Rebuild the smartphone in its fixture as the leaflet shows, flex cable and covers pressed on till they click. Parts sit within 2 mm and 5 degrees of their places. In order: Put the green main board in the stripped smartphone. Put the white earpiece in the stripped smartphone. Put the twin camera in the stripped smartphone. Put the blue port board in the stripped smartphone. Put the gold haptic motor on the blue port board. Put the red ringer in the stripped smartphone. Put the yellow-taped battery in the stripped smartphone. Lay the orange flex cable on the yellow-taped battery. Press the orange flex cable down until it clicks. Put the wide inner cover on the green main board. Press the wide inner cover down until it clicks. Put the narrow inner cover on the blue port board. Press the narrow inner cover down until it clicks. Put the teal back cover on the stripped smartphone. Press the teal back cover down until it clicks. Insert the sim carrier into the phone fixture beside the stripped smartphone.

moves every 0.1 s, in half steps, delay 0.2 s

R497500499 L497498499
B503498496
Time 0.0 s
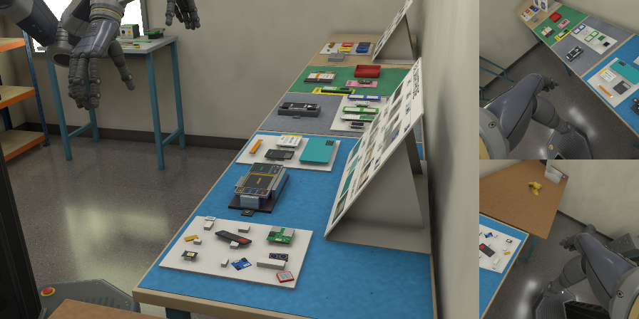C523 R435563481516599494458501409096t515488623i521606624m504606625r487607622l472604602e391553556 L460546580508596472451480415096t515512623i521394624m504394625r487393622l472396602e423487645

B511494487
R501500497 B521489475
B531483464
B539478454
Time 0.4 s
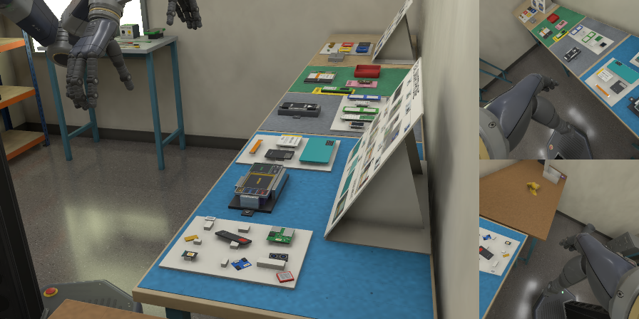C523 R435563478516598493456501410096t515488623i521606624m504606625r487607622l472604602e392553555 L462545576508596472449479416096t515512623i521394624m504394625r487393622l472396602e426487643

B545475447
B548473443
B548472442
B546472444
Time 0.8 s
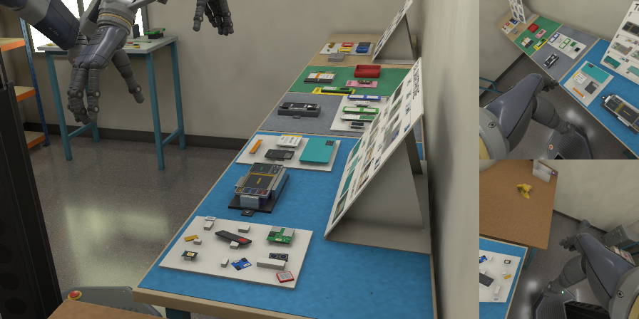C523 R443563456514599491443501418096t515488623i521606624m504606625r487607622l472604602e409553540 L484546549503596471438479425096t515512623i521394624m504394625r487393622l472396602e454487623

B543475448
B537479455
B529484465
B520489476
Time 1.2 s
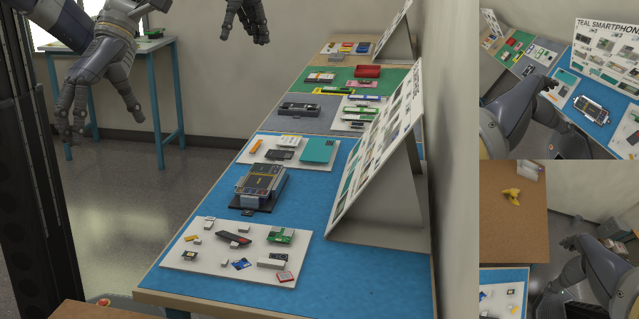C523 R445563430513599489430501428096t515488623i521606624m504606625r487607622l472604602e426553519 L501546515498596471426479436096t515512623i521394624m504394625r487393622l472396602e485487593

B510495488
hold
hold
hold
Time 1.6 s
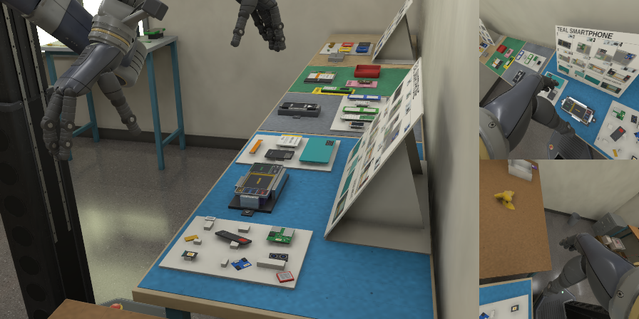C523 R445564420512599489426501433096t515488623i521606624m504606625r487607622l472604602e433553508 L506546501497596472422480441096t515512623i521394624m504394625r487393622l472396602e497487577

hold
hold
L502502495
hold
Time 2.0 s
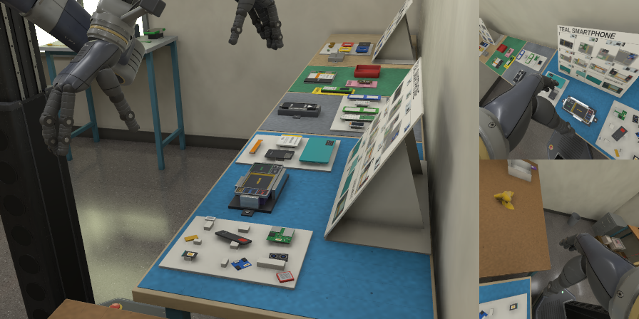C523 R444563422512599488426501433096t515488623i521606624m504606625r487607622l472604602e433553508 L506545503497596471422479441096t515512623i521394624m504394625r487393622l472396602e497487578

hold
hold
hold
R499504498 L500504500
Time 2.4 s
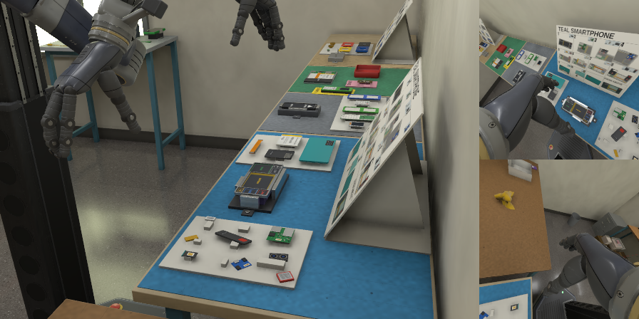C523 R444563421512599488426501433096t515488623i521606624m504606625r487607622l472604602e433553508 L506546503497596471422479441096t515512623i521394624m504394625r487393622l472396602e497487577

R499514498e502512499 L499514498e500514500
R498524501e502526499 L497524499e500528500
R498534501e502536499 L497534499e500538500
R498544501e497542499 L498544501e500542500
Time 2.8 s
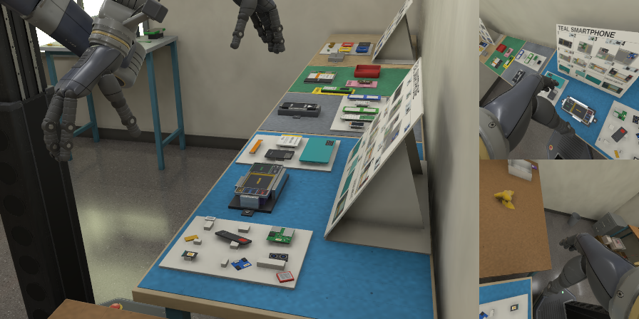C523 R444565421512599488426501433096t515488623i521606624m504606625r487607622l472604602e433554508 L506548503497596471422479441096t515512623i521394624m504394625r487393622l472396602e497488577

R498550501e496546500 L496550502e502546499
R497548499e497544499 L496546500e502546499
R497540499e502540499 L497538499e500542500
R497536499e504538500 L497536499e500540500
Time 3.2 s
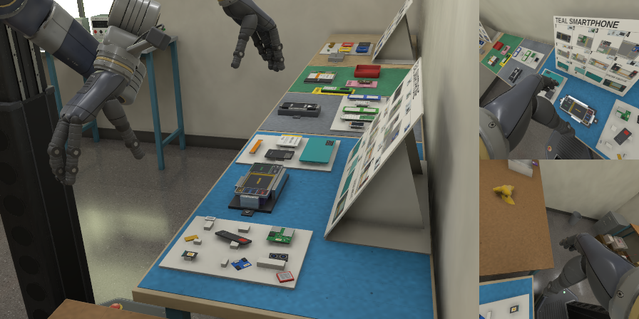C523 R445576421512599488426501433096t515488623i521606624m504606625r487607622l472604602e432563508 L506558503497596471422479441096t515512623i521394624m504394625r487393622l472396602e497497577

R497538499e503538501 L498538501e500540500
R498538501e502538499 L498538501e500540500
R498538501e502540499 L498538501e500540500
R498540501e502540499 L497538499e500542500
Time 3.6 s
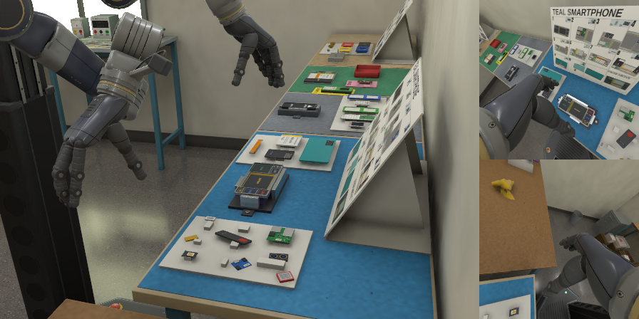C523 R444584421512599488426501433096t515488623i521606624m504606625r487607622l472604602e432572508 L506567503497596471422479441096t515512623i521394624m504394625r487393622l472396602e497506577

R496540500e502540499 L497538499e500542500
R497542499e500540500 L497540499e500542500
R498538501e502540499 L498540501e500540500
R498540501e502540499 L498540501e500542500
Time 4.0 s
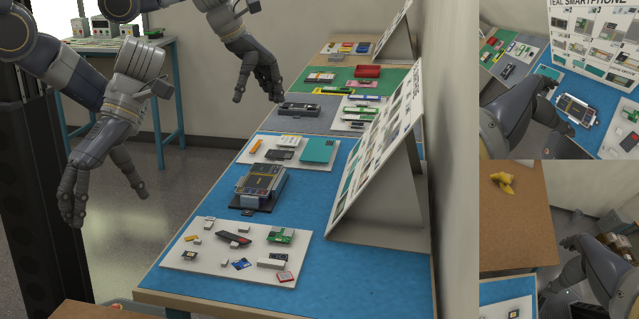C523 R444593421512599488426501433096t515488623i521606624m504606625r487607622l472604602e432581508 L506576503497596471422479441096t515512623i521394624m504394625r487393622l472396602e497515577

R497540499e502540499 L498538501e500542500
R498538501e502538499 L497536499e500540500
R498532501e506536499 L497534499e500538500
R498524501e511530499 L497524499e498534501
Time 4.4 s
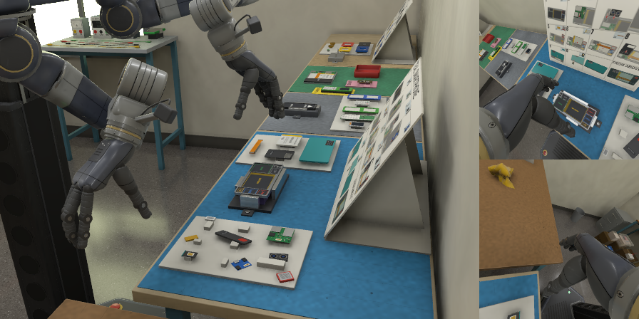C523 R444602421512599488426501433096t515488623i521606624m504606625r487607622l472604602e432590508 L506585503497596471422479441096t515512623i521394624m504394625r487393622l472396602e497524577

R497514499e508518498 L498512501
hold
hold
hold
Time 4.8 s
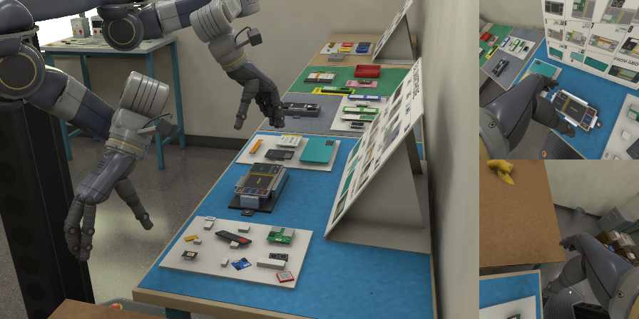C523 R444607421512599488426501433096t515488623i521606624m504606625r487607622l472604602e433596508 L506589503497596471422479441096t515512623i521394624m504394625r487393622l472396602e497531577

R498500501
hold
R507500505500492500500
R521498514501480502500
R536496521502464504500
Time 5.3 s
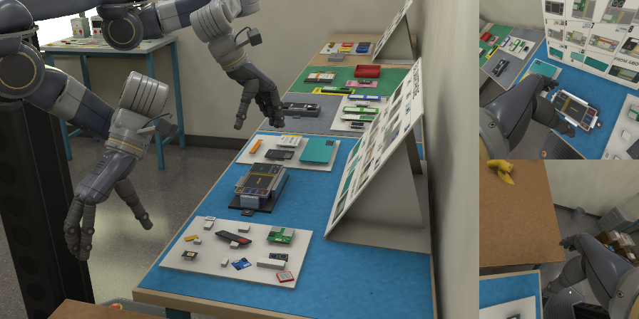C523 R444607421512599488426501433096t515488623i521606624m504606625r487607622l472604602e433596508 L506589503497596471422479441096t515512623i521394624m504394625r487393622l472396602e497531577

R552498529504452503500
R561498533504446503500
R562496535503442505500
R562496535501442506500e484500513
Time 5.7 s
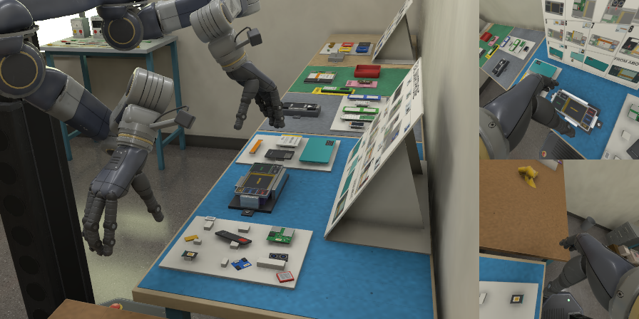C523 R452606426512599493445501417096t515488623i521606624m504606625r487607622l472604602e429597510 L506590503497596471422479441096t515512623i521394624m504394625r487393622l472396602e497531577

R563496537500444504500e490498510
R563496537502444504500e495498507
R562496535500442504500e499498503
R564496534500442504500e501498502
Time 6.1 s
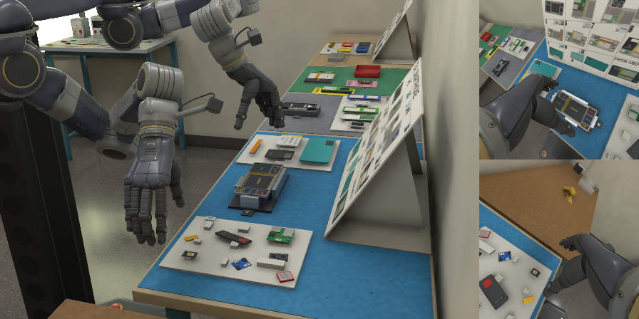C523 R466606434510600499486500401096t515488623i521606624m504606625r487607622l472604602e425598513 L506590503497596471422479441096t515512623i521394624m504394625r487393622l472396602e497531577

R563496537500444504500e505496502
R562496535497444504500e509496500
R562496535497444504500
R562496535497444504500
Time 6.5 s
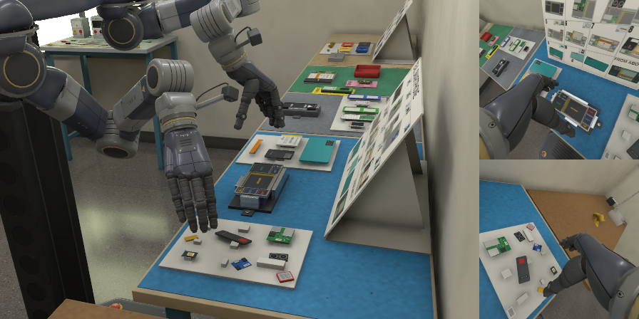C523 R481605442505600502529501404096t515488623i521606624m504606625r487607622l472604602e426597514 L506589503497596471422479441096t515512623i521394624m504394625r487393622l472396602e497531577

R560496536497444504500
R553496531498450501500
R540496524498464501500
R521498514498478501500
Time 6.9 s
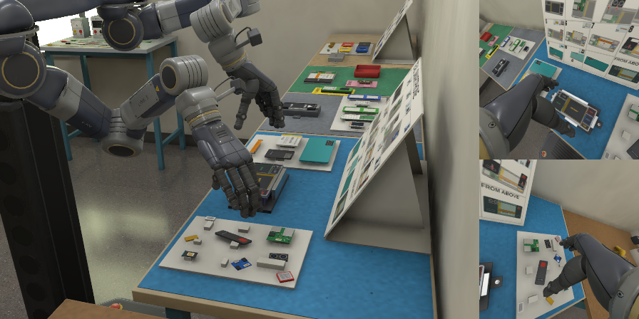C523 R494604451500600501567501425096t515488623i521606624m504606625r487607622l472604602e429596513 L506590503497596471422479441096t515512623i521394624m504394625r487393622l472396602e497531577

R507498505
hold
R497500499
hold
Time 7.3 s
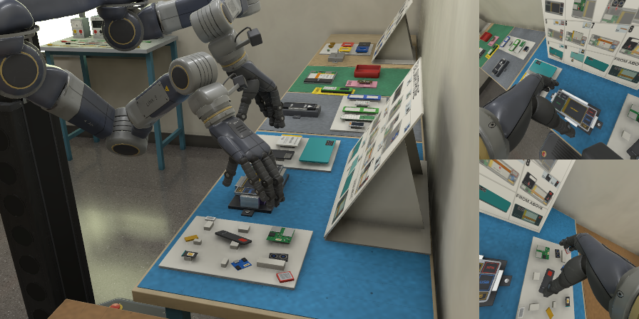C523 R501604454499600500580500439096t515488623i521606624m504606625r487607622l472604602e431595512 L506590503497596471422479441096t515512623i521394624m504394625r487393622l472396602e497531577

hold
hold
R495498498
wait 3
Re499508489
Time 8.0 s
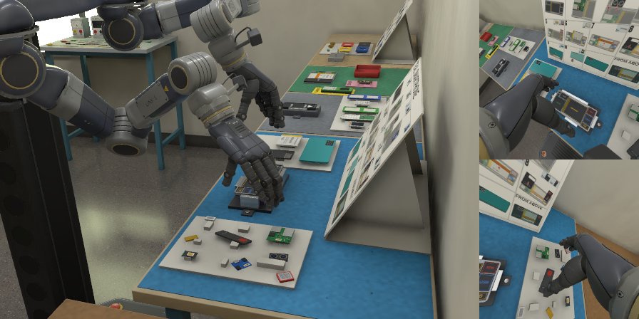C523 R500604454500600500579500439096t515488623i521606624m504606625r487607622l472604602e431595512 L506590503497596471422479441096t515512623i521394624m504394625r487393622l472396602e497531577

Re495528466
Re495540448
Re496540441
Re496536441
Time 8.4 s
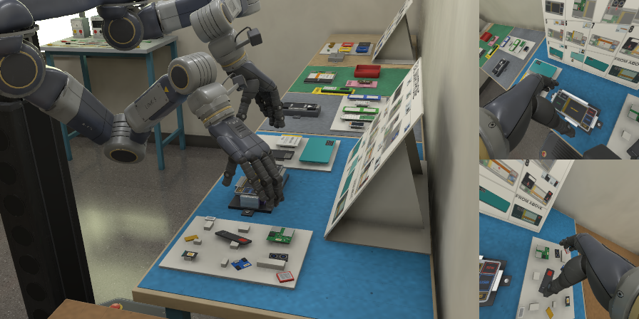C523 R500604454500600500579500439096t515488623i521606624m504606625r487607622l472604602e431598508 L506590503497596471422479441096t515512623i521394624m504394625r487393622l472396602e497531577

Re497530443
Re497526445
Re497522445
Re498518446
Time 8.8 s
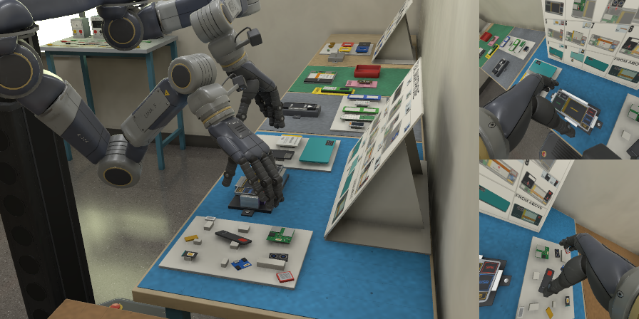C523 R500604454500600500579500439096t515488623i521606624m504606625r487607622l472604602e430606495 L506590503497596471422479441096t515512623i521394624m504394625r487393622l472396602e497531577

Re498514449
Re498512449
Re498510454
hold
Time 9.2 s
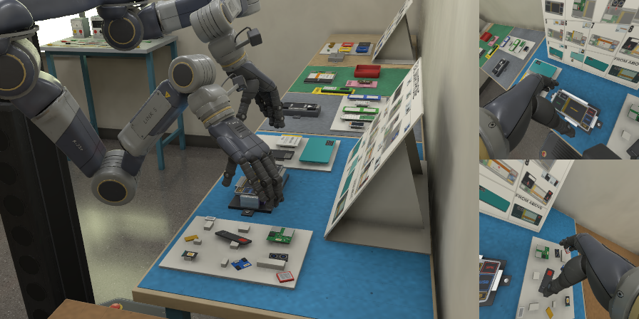C523 R500604454499600500579500439096t515488623i521606624m504606625r487607622l472604602e429610484 L506590503497596471422479441096t515512623i521394624m504394625r487393622l472396602e497531577

hold
hold
Rm500498500
Ri498500500m500481499r500489501l500498501
Ri496500500m500456485r500458494l502476507
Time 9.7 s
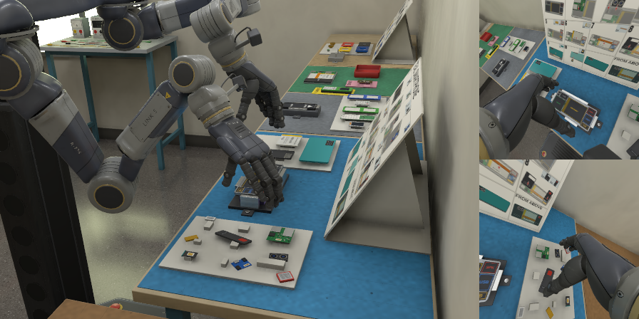C523 R500604454500600500579500439096t515488623i521606624m504606625r487607622l472604602e429611478 L506590503497596471422479441096t515512623i521394624m504394625r487393622l472396602e497531577

Ri495500500m502445462r502437467l506446496
Rm502460457r503450448l507439468
Ri498500500m502483470l505462455
Rm501496487l501489465
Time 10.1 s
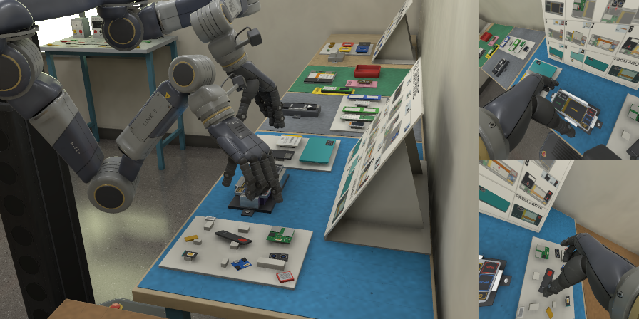C523 R500604454500600500579500439076t515488623i517605624m505552599r488549602l476562605e429611478 L506590503497596471422479441096t515512623i521394624m504394625r487393622l472396602e497531577

Rm500499494l500500486
Rt500501500i500499500m500500495r500501495l500502494
R500502500500498500500t500509501i500491501 L503502514
R503506501500496500500t500513501i500488501 L511506537
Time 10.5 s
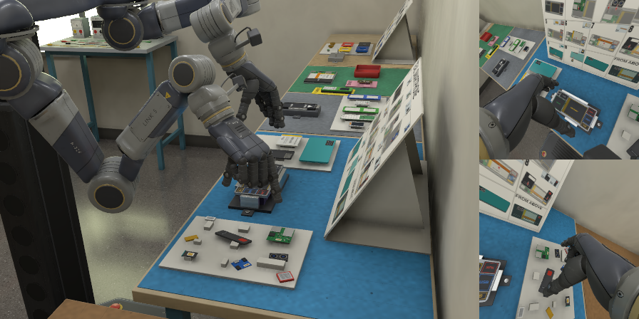C523 R500604454500600500579500439071t515488623i515605624m506543577r490539570l478538563e429611478 L506590503497596471422479441096t515512623i521394624m504394625r487393622l472396602e497531577

R506510499499494498500t500514499i500485495 L520512562
R509512500499492498500t500512494i500486489 L527516583
R512516501500492500500t500513486i500487483 L531518595
R513520500500490500500t501511485i500496493 L530518598
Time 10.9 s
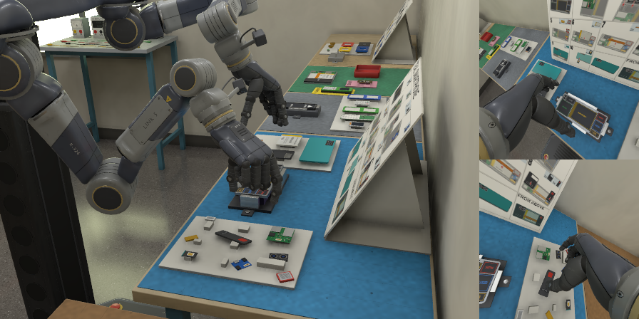C523 R501606454500600500582500442048t515503623i516588622m506544574r490540566l479539560e428611477 L510592513497596471422480441096t515512623i521394624m504394625r487393622l472396602e496531586

R515526499502486499500t500504491i500497494 L526514582504510495500
R517528498502486499500t499501498i500499500 L517510557510524490500
R519528497499486498500t500506500i501492498m500500499r500500498l500500498 L511506537516536483500
R520530496499484498500t500502499i500500499m500500501r500500499l500499500 L508504528517546477500e476508540
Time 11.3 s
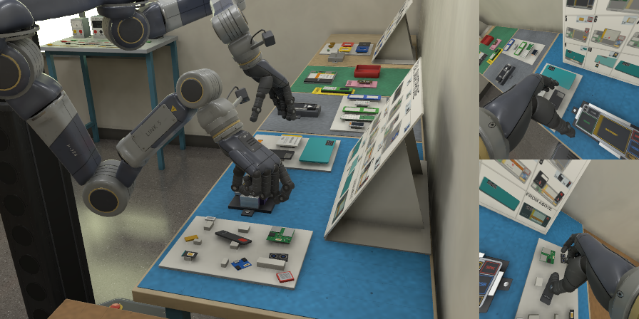C523 R505611454500600500586500450032t516515609i516579610m506544574r490540566l479539560e427612477 L516596532497596473418482445096t515512623i521394624m504394625r487393622l472396602e488532606

R519530497500484500500t501508498i501493498m500500499r500500499l500500499 L505504527515550474500e469514548
R518526499500486500500t500498498i500503499m500500501r500500501l501500501 L504506528513550473500e459502551
R516524500501488497500 L504504528510552472500e447498558
R515522499501488497500 L506504528506552469500
